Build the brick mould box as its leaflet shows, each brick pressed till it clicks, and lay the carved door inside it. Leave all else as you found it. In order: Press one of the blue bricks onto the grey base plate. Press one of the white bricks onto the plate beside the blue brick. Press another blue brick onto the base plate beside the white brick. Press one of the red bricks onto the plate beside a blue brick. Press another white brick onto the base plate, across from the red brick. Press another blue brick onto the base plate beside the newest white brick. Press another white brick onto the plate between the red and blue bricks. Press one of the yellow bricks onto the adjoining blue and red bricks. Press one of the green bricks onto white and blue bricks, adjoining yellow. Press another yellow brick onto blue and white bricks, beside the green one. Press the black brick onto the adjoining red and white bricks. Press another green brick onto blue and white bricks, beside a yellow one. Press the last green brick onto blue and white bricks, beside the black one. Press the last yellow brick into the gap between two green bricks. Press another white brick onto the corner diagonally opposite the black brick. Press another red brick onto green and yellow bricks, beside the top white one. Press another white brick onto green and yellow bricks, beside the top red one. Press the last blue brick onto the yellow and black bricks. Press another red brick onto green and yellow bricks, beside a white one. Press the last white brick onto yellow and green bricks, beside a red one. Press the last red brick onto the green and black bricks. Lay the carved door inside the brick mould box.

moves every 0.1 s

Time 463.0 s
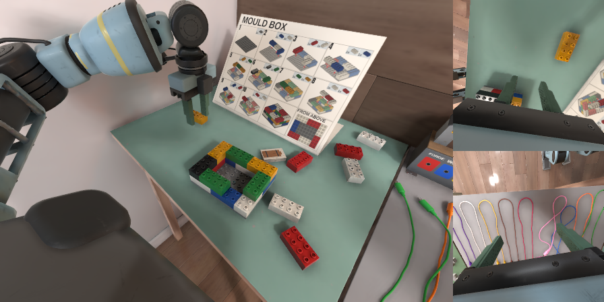C544 R616561219500600500419500558110e620534149 L481576361500600499561501580045e412537331 E535544

L487505550501499500500
L487508548
L489513542
L491517534
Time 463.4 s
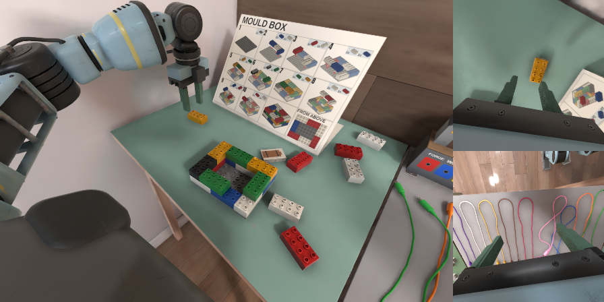C544 R616561220500600500419500558110e620534149 L476579382500600499560500580045e418538332 E535544

L495519523
L498519512
L499514505
L500506502
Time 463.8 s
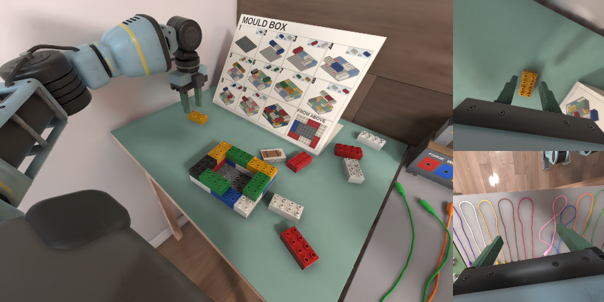C544 R616561219500600500419500558110e620534149 L474587388500600500560500580045e421541333 E535544

hold
hold
hold
hold
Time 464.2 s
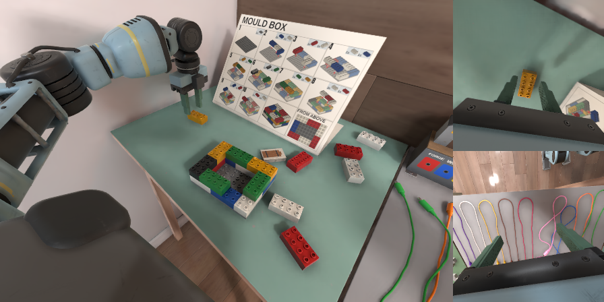C544 R616561220500600500419500558110e620534149 L474587388500600500560500580045e421541333 E535544

L500505500
L500509500
L500512500
L500513500
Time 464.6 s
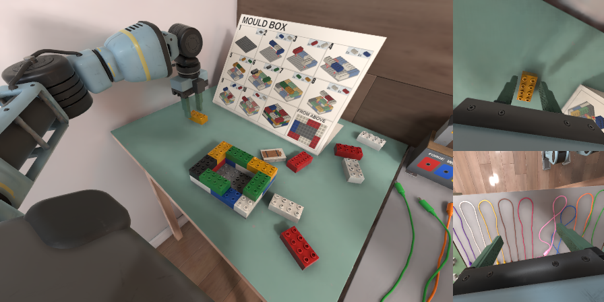C544 R616561220500600500419500558110e620534149 L474591388500600500560500580045e421542333 E535544

L500512499
L500509500
L500505500
hold
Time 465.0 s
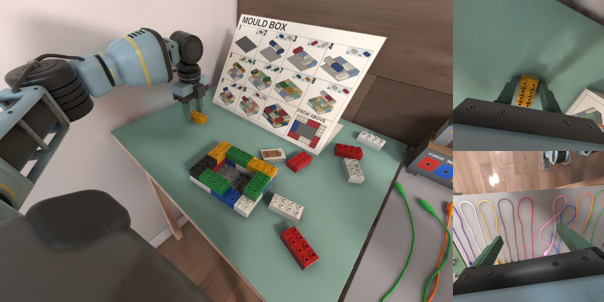C544 R616561220500600500419500558110e620534149 L474594388500600500560500580045e420544333 E535544

hold
hold
L500500500500500500460
L500500500500500500460
L500500500500500500463
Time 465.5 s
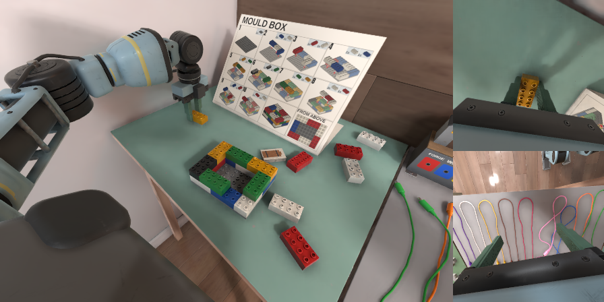C544 R616561220500600500419500558110e620534149 L474594388500600500560500580031e420544333 E535544

hold
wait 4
L500487500
L500474500e501486500
L502469496
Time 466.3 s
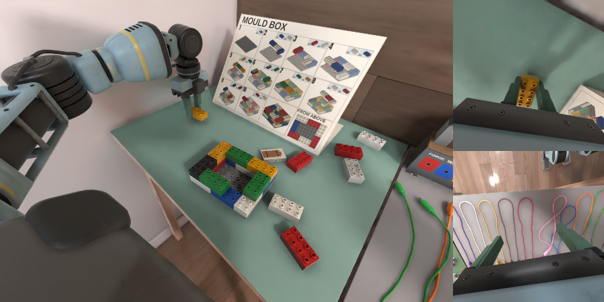C544 R616561219500600500419500558110e620534149 L474589388501600500560500580031e420541333 E535544

L504472489
L509476477
L513480466
L516486458
